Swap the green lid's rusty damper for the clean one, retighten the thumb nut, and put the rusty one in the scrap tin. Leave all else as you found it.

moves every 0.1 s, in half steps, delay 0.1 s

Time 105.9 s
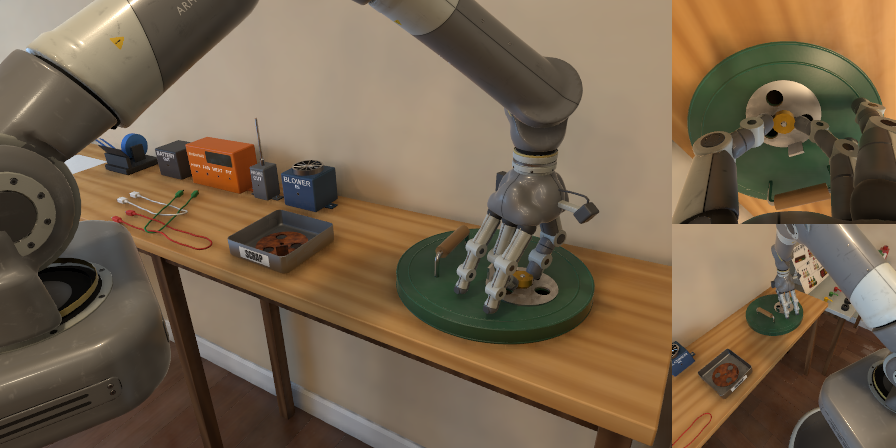C526 R568611420500600500407500462026t500474675i530595677m500523678r470598675e487487403

hold
hold
R500500500500500500500
hold
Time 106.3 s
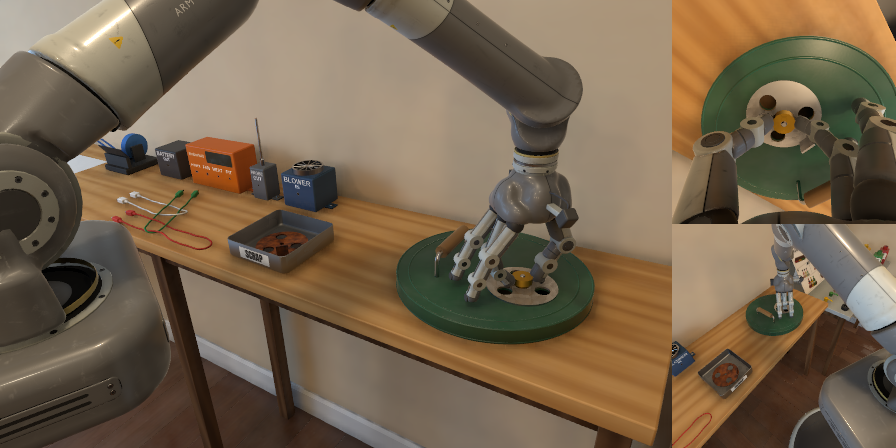C526 R568611420499600500401499487026t500474675i530595677m500523678r470598675e486489406

hold
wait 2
R500498500500496500500t500505499m500490497r500499500
R499498502501492498500t500499500m500499500r500499500
R501498503501488498500t500499500m500501500r500501500
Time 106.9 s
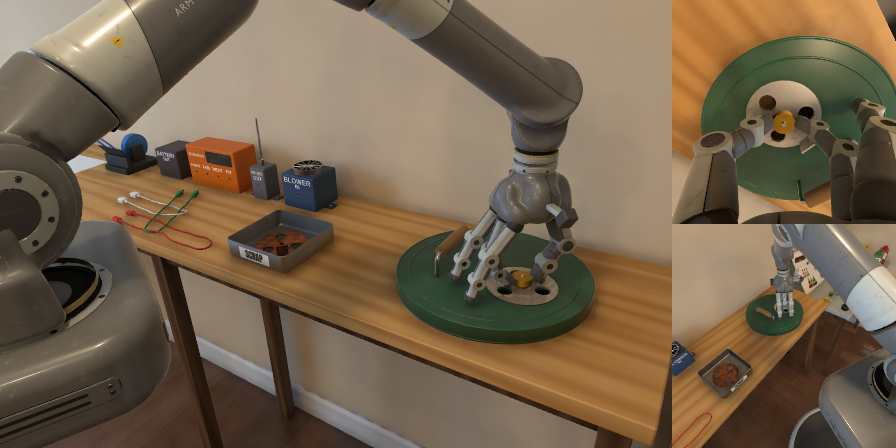C526 R568611420500600500401500486027t500474675i530595677m500524678r470597675e486489405

R500500500500478500500t500497500m500502500r500501500
R500502500500442500500t500497500m500503500
R501500498500404500500t500497500
R501498498500386500500t500499499m500501499
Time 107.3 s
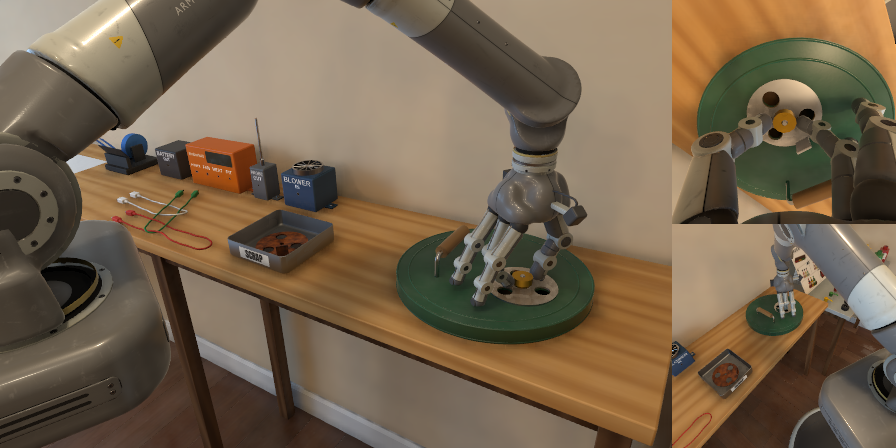C526 R568611421500600500411500455033t500471676i530595677m500527679r470598675e488486402

R501500498500382500500t500499500i500510495m500501499r500509495
R498500499500384500500i500517491r500515491
R498500499500384500500i500519489m500501500r500519487
R500500500499384502500i500516489r500516488
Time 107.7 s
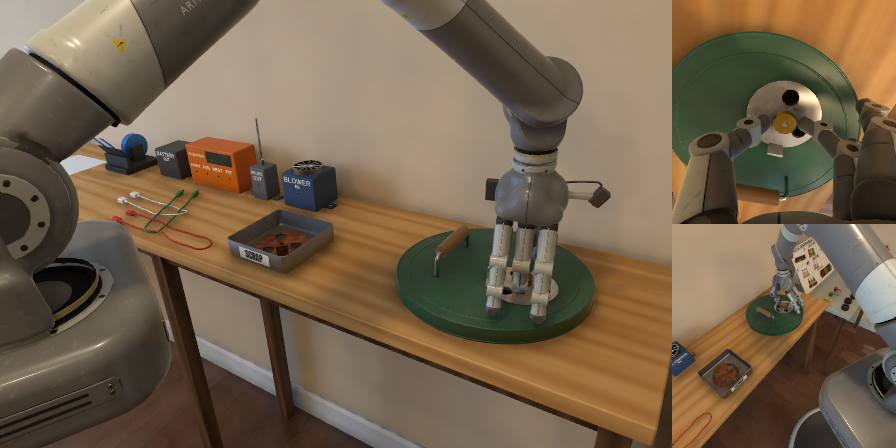C526 R568611421500600500481500402035t500470675i530607671m500528678r470609669e492483394

R502500501499386502500t500499500i500513490r500512491
R500500500502388501500i500510492r500507494e524494457
R498498499502390501500i500507494r500504497
R499498497500390500500r500502498
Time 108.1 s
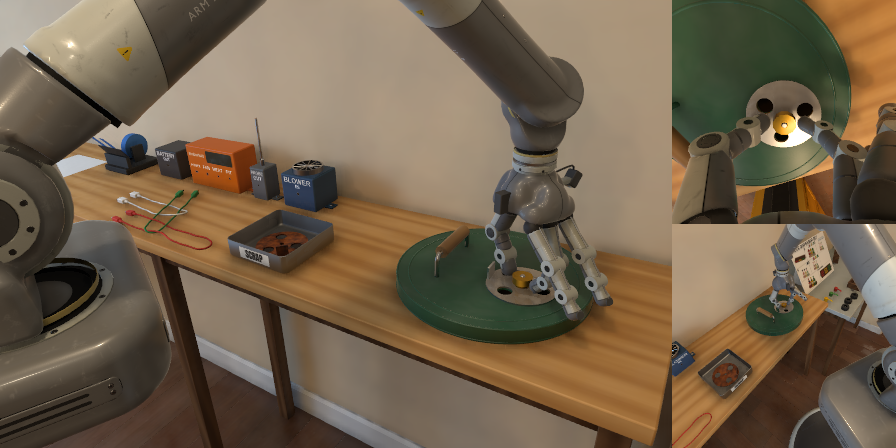C526 R568611421500600500564500423036t500469676i530622659m500529678r470623659e497482385

R500500500500390500500
R500502500499390502500
R500500500499390502500
R500500500502390501500
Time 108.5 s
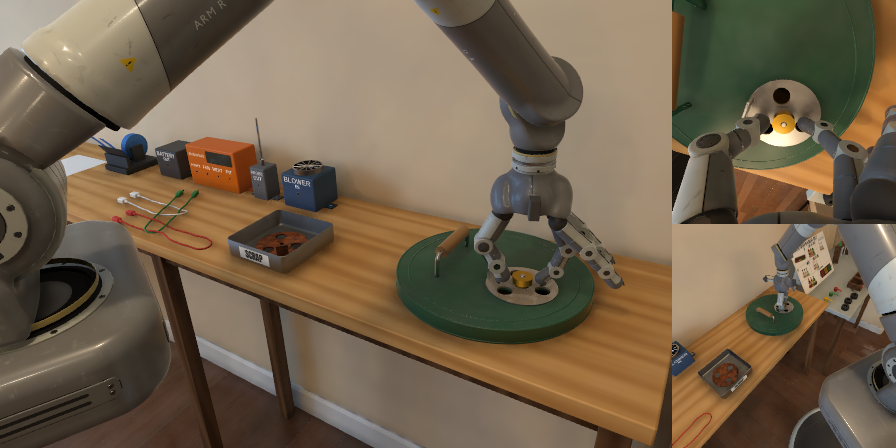C526 R568611421500600500600500498036t500469676i530624657m500529678r470624657e501483378

R500500500502392501500
R499500497500392500500
R500500500500394500500e518508468
R500500500500396500500
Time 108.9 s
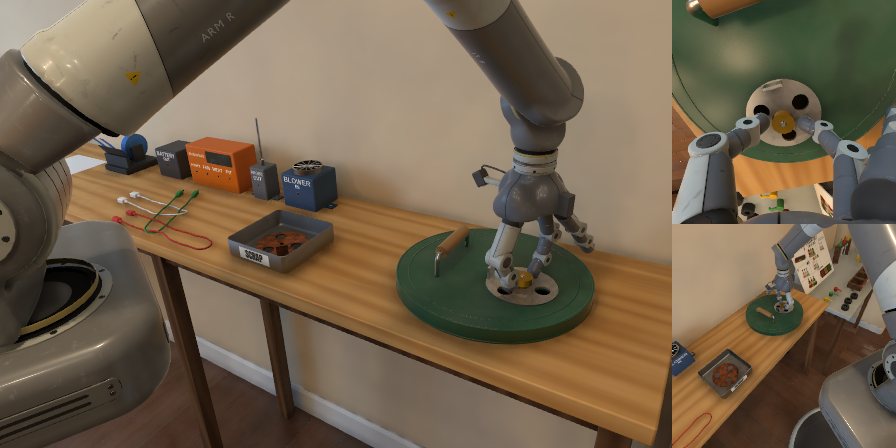C526 R568611421500600500568500573036t500469676i530625657m500529678r470624657e505484371

R500500500500396500500
R500500500500408500500
R500500500500450500500
R500500500500486500500
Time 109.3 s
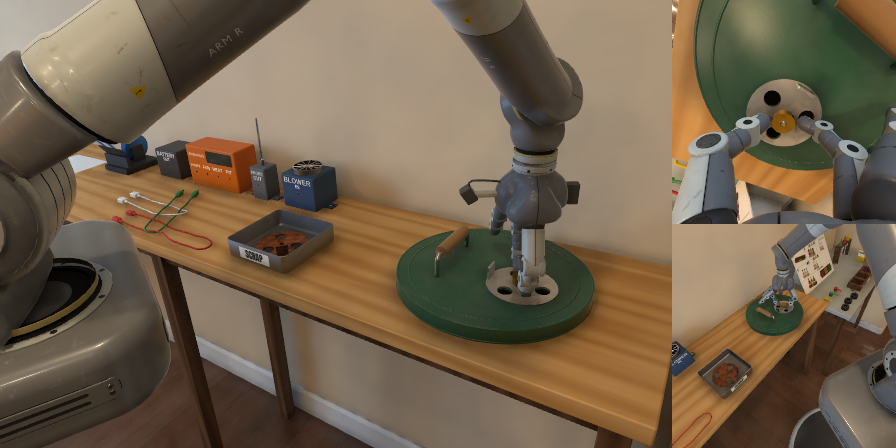C526 R568611421500600500503500600036t500469676i530625657m500529678r470624657e507485366

hold
hold
R500500500500504500500t500504500m500496500
R500500500500506500500
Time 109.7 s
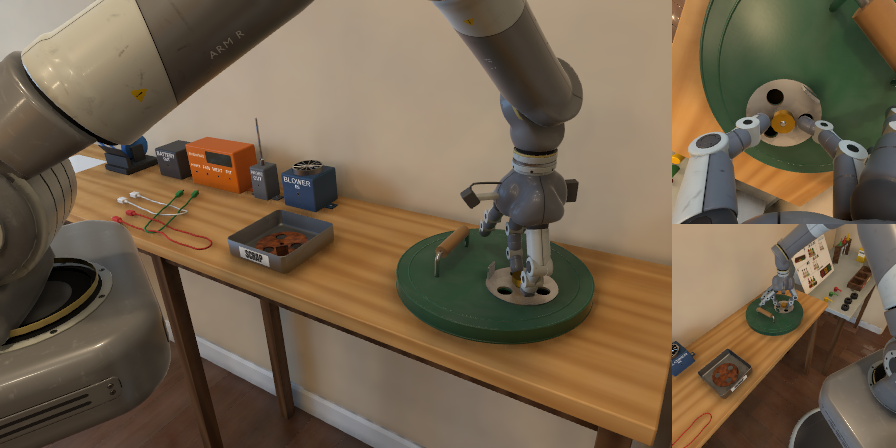C526 R568611421500600500502500600036t500469676i530625657m500529678r470624657e507485367

R500498500500506500500t500504500m500496500
R500498500500506500500t500504500m500496500
R500500500500506500500t500499500m500496500
R500500500500514500500t500507498i500497502m500489497r500498502
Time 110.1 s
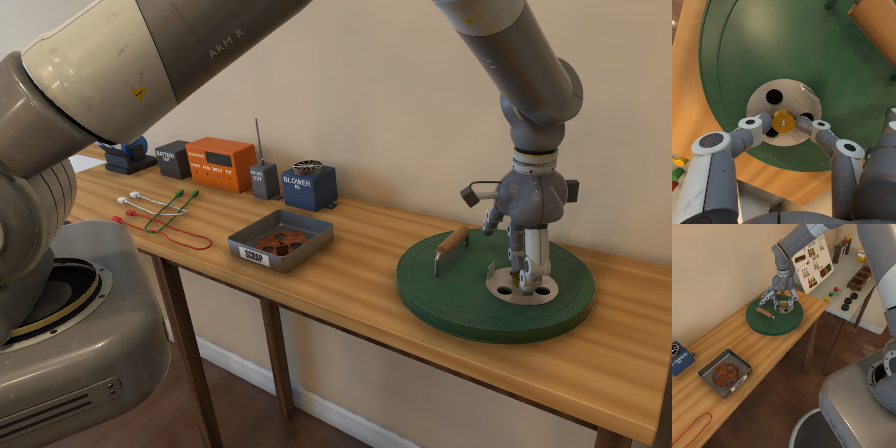C526 R568611421500600500506500600029t500472676i530625657m500524678r470624657e507485367

R500500500500550500500t500516495i500493506m500477491r500493506
R501500498500588500500t500523491i500493506m500468485r500493506
R500500500500604500500i500492506r500492506
R500498500500606500500t500523491i500492506m500467485r500492506
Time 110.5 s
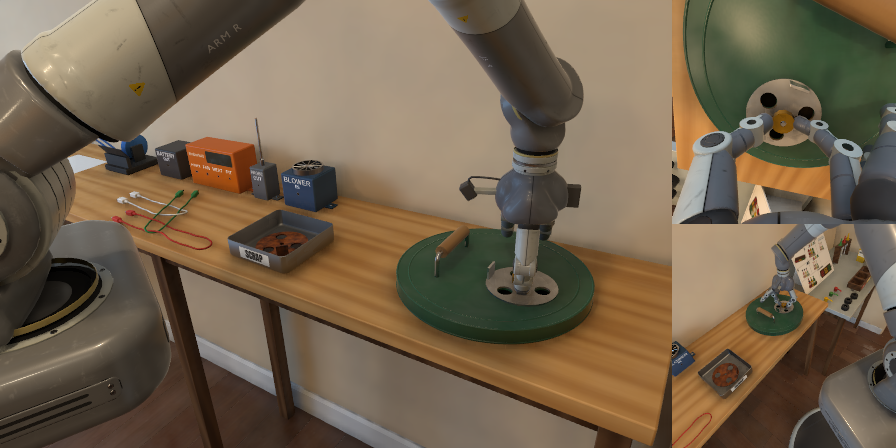C526 R568611421500600500551500586025t500474675i530618662m500522677r470618662e505484371

R500498500500606500500i500492506r500492506e487494523
R500498500500606500500i500492505r500492505
R500498500500606500500i500492505r500492505
R499498502500606500500i500492505r500492505
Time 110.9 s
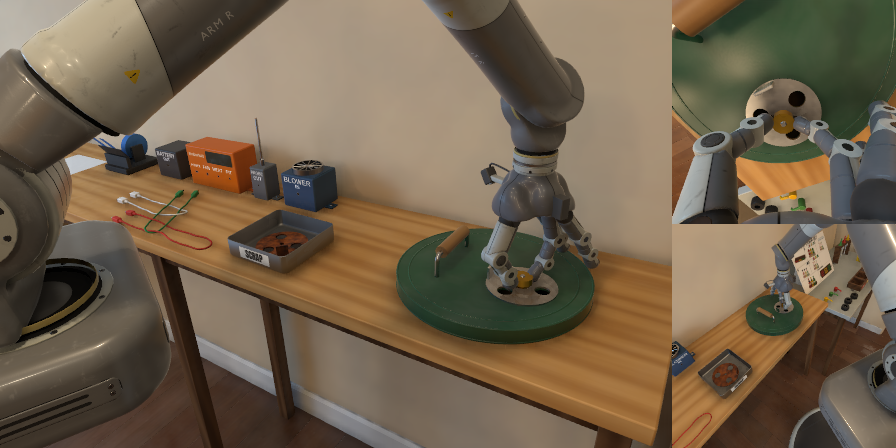C526 R568611420500600500598500521024t500474675i530608669m500522677r470609669e501483377

R499498502500606500500i500492505r500492505
R499498502500606500500i500492504r500492504
R499498502500606500500
R499498502500606500500
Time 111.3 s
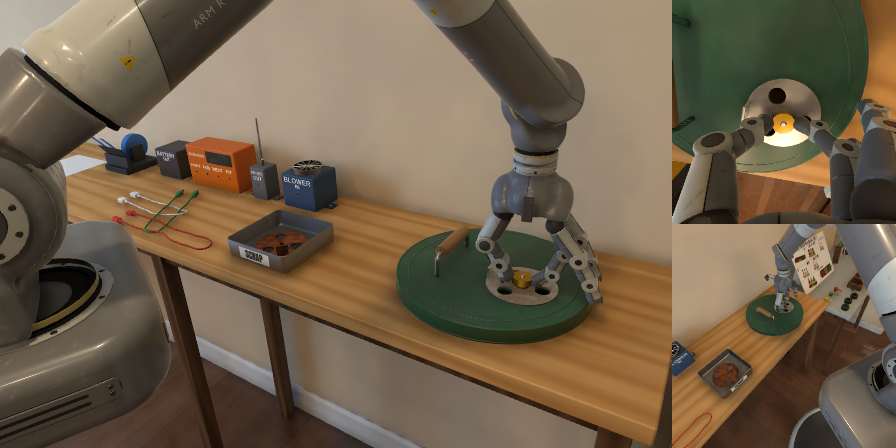C526 R568611420500600500582500442024t500474675i530599675m500522677r470599675e497482385

R499498502500606500500i500497501r500496501
R499498502500606500500e485504529
R499498502500606500500
R501498503500602500500
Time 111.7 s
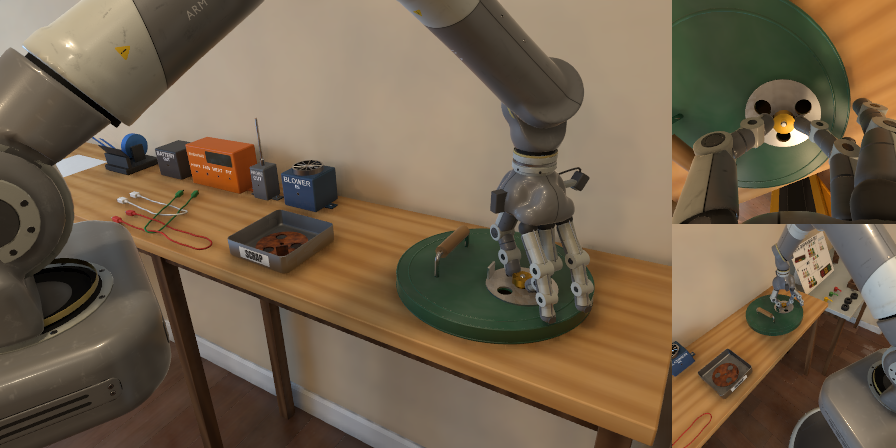C526 R568611420500600500513500401024t500475675i530595676m500522678r470594676e494483392

R501498503500576500500
R502498501500548500500
R500498500500536500500
R500498500500534500500
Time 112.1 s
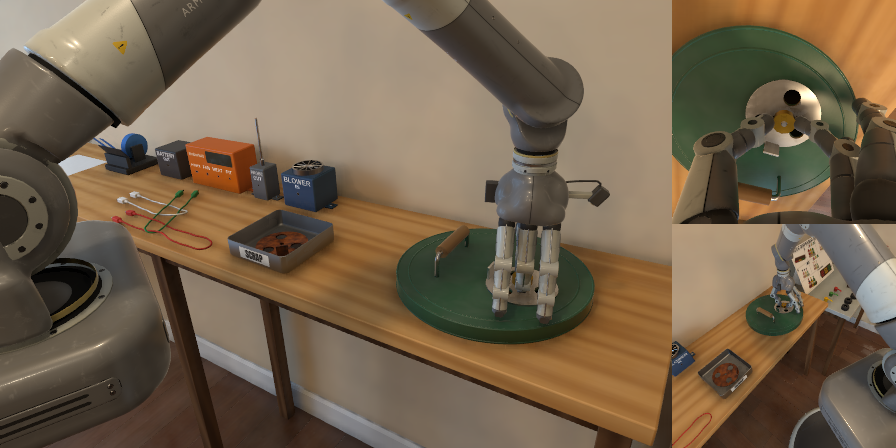C526 R568611420500600500462500408024t500475675i530595676m500523678r470594676e491485396

R500498500500532500500
R502498501501532498500
R502498501501526498500
R500498500500516500500
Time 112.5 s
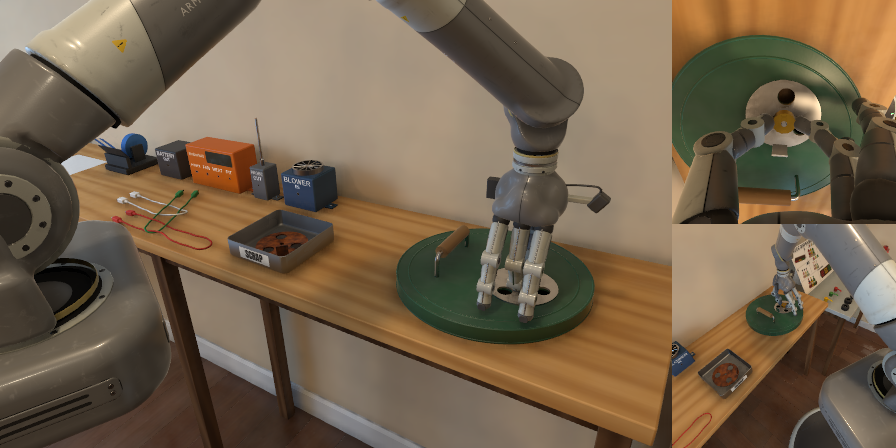C526 R568611420500600500441500419025t500475675i530595676m500523678r470594676e490485399

R502498501500512500500
R502498501502512501500
R500498500502514501500
R500500500500496500500
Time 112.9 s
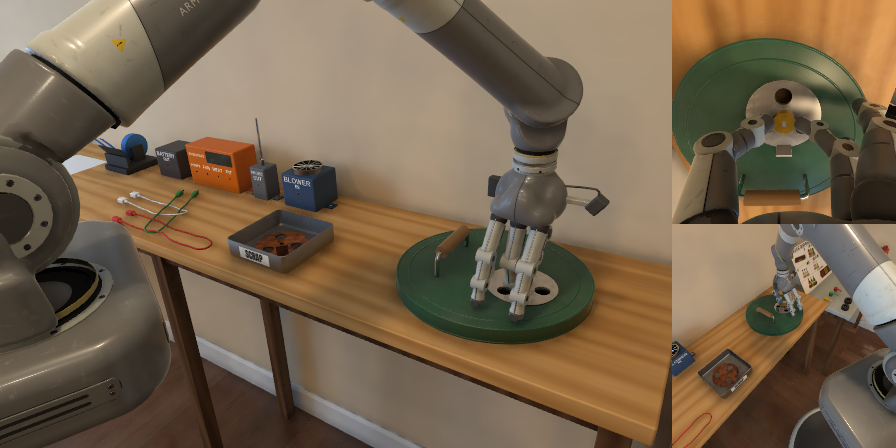C526 R568611420500600500435499424025t500475675i530595676m500523678r470594676e490486399

hold
hold
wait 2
Rt500511497m500482494
R500498500500500500500t500501500m500499500
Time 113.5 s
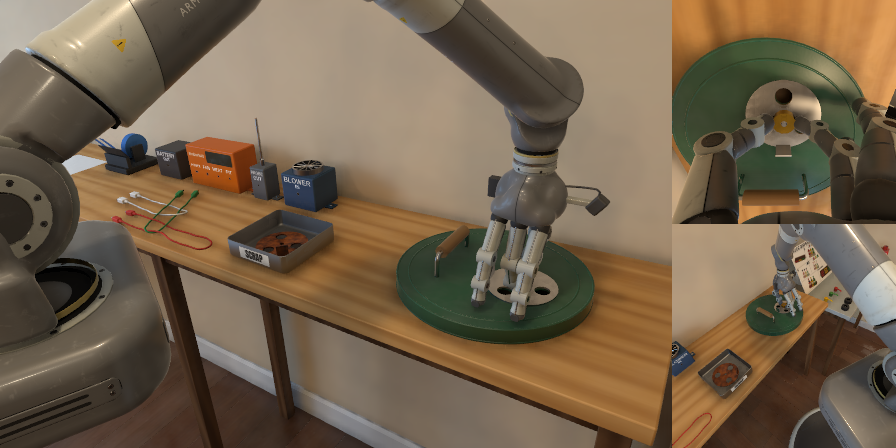C526 R568611420499600499437499423025t500475675i530595676m500523678r470594676e490486399

Rt500499500m500501500
R500494500500502500500t500498500m500502500
R500476500t500496499m500503499
R498454499t500492500i500508496m500508500r500509496
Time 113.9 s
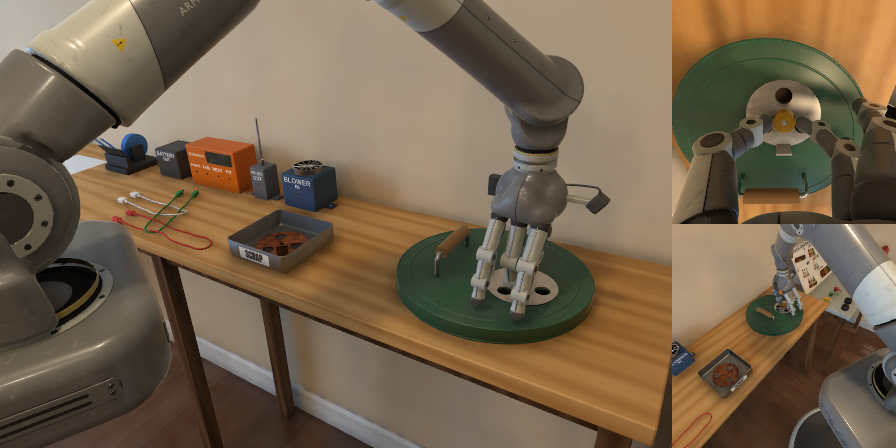C526 R568609421499600499436499423030t500472676i530595676m500526678r470594676e489485399

R493432496t500483500i500519490m500517500r500519490
R484420491t500482500i500520488m500518500r500518490
R467420484t500486500i500518488r500516490
R451426474i500512490r500513491
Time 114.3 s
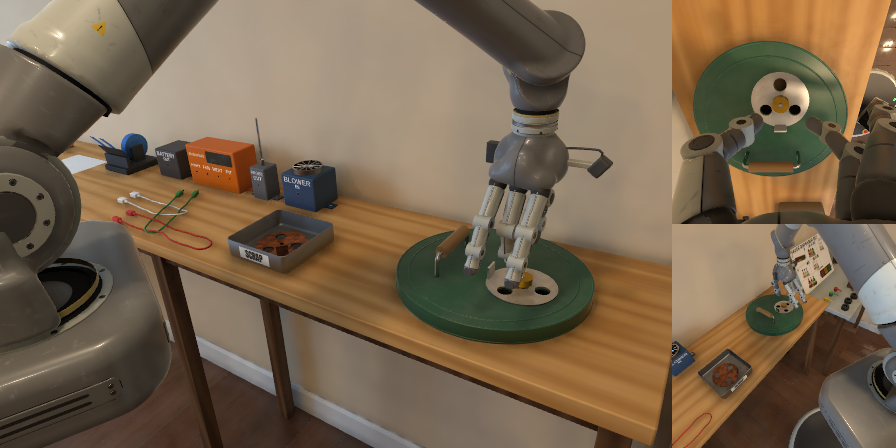C526 R564592419500600500436500423064t500456676i530615665m500543678r470613666e482474395

R448436471i500509493r500511492
R451446474
R464460481r500503497
R474474488
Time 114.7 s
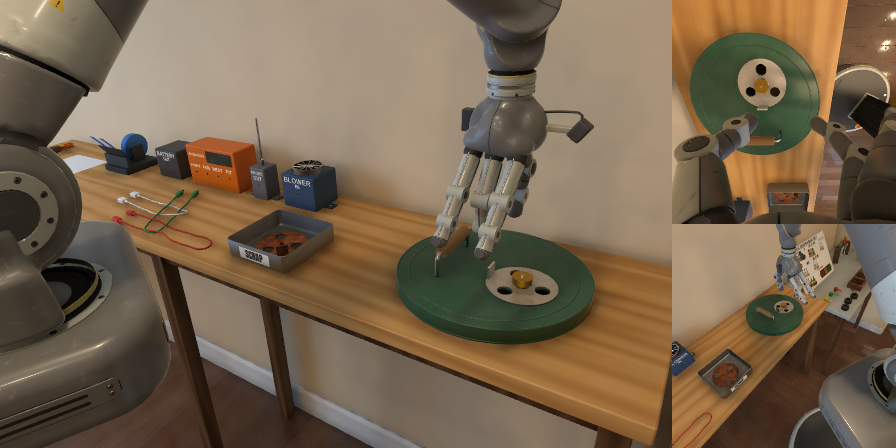C526 R554580413500600500436500423070t500453676i530624657m500546678r470623659e471462390

R488488492r500502498
R497496497r500504497
Ri500500499
Rr500502498
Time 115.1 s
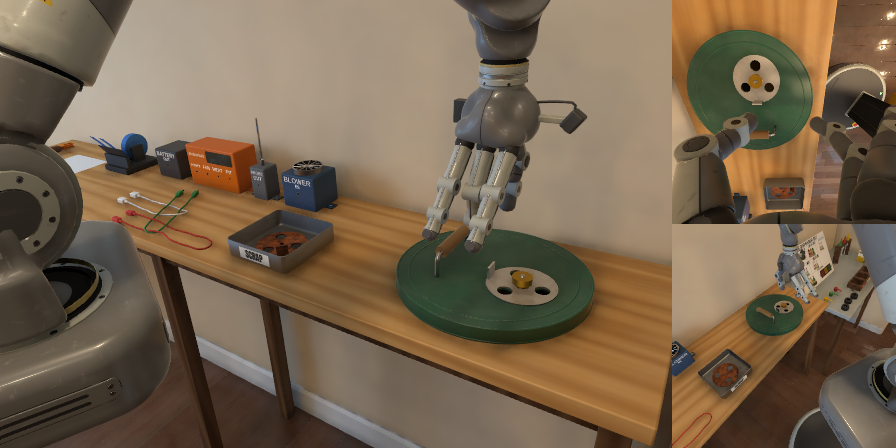C526 R552579412499600499436499423070t500453676i530624658m500546678r470624657e470461389

Ri500501499
hold
hold
hold
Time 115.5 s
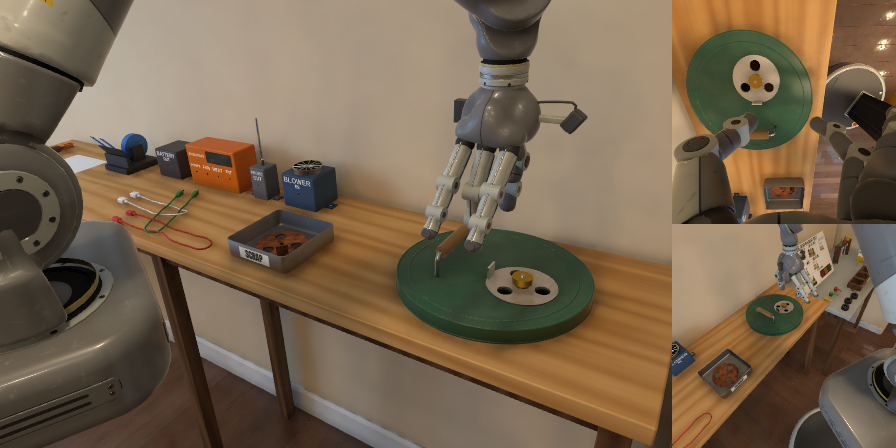C526 R552579412499600499436499423070t500453676i530625656m500546678r470625657e470461389

hold
hold
hold
hold
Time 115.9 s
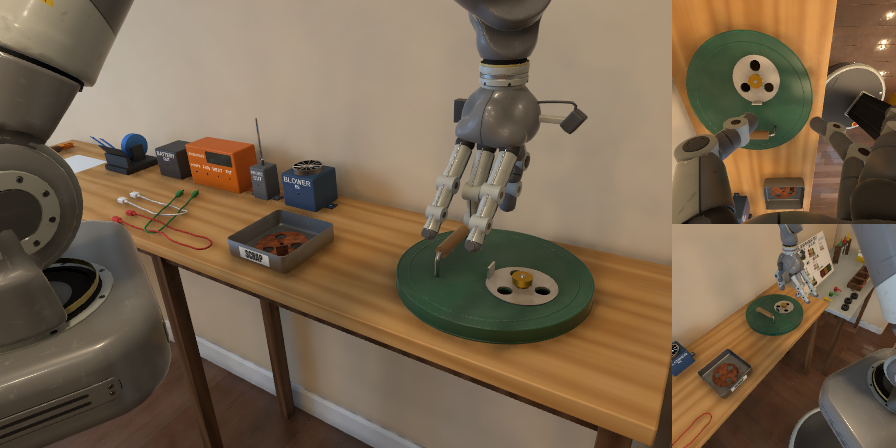C526 R552579412499600499436499423070t500453676i530625657m500546678r470625657e470461389

hold
hold
hold
hold
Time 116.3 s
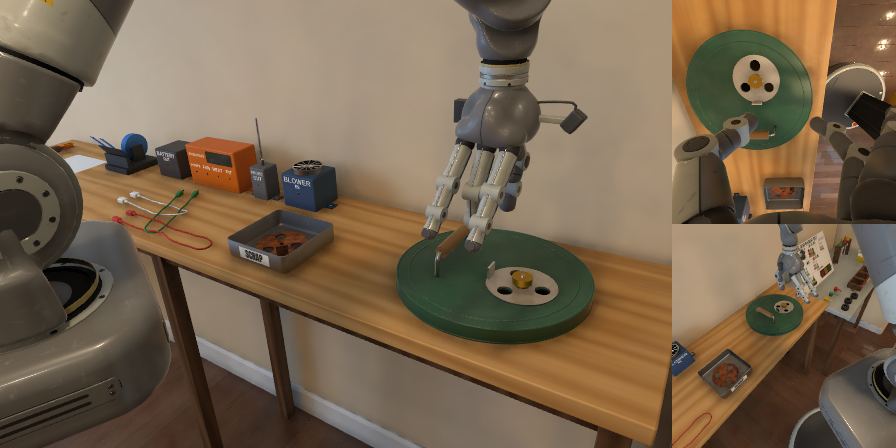C526 R552579412499600499436499423070t500453676i530625657m500546678r470625657e470461389

done
